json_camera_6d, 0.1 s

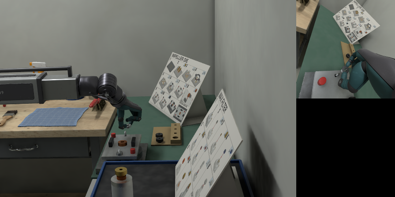R -76 114 1675, 6 96 28, 63 -26 74, 4, tips 18 30 104, 19 63 104, 7 34 79, -8 29 71, -17 31 64. Base. Camera 1573, -4 -96 -28
{"arm": {"position": [-0.076, 0.114, 1.675], "rotation": [-0.777, -0.133, 0.615, 0.627, -0.256, 0.736], "gripper": 0.004, "thumb": [0.018, 0.030, 0.104], "index": [0.019, 0.063, 0.104], "middle": [0.007, 0.034, 0.079], "ring": [-0.008, 0.029, 0.071], "little": [-0.017, 0.031, 0.064]}, "base": [0.000, 0.000, 0.000]}

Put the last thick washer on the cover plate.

{"arm": {"position": [-0.081, 0.124, 1.671], "rotation": [-0.777, -0.135, 0.615, 0.627, -0.249, 0.738], "gripper": 0.001, "thumb": [0.017, 0.031, 0.103], "index": [0.019, 0.061, 0.103], "middle": [0.007, 0.034, 0.080], "ring": [-0.008, 0.029, 0.070], "little": [-0.016, 0.032, 0.065]}, "base": [0.000, 0.000, 0.000]}
